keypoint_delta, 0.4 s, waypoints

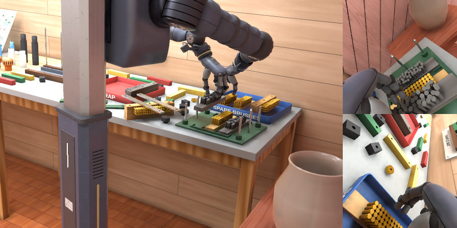R 272 487 1768, 20 94 28, -82 0 57, 46, tips 15 17 124, 24 77 125, 7 78 125, -10 40 66, -22 39 60. L 183 436 1545, 0 100 1, -82 -1 57, 29, tips 15 -25 124, 23 -69 125, 6 -69 125, -10 -40 59, -21 -40 54. Base. Camera 561, 2 32 95, 100 -6 0

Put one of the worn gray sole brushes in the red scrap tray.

R500499502495501499502501493t500500500i500500500m500499500r500500499l500500500 L479450521514500490490500506t501482495i499508498m500510497r500499498l500499498 B500500500
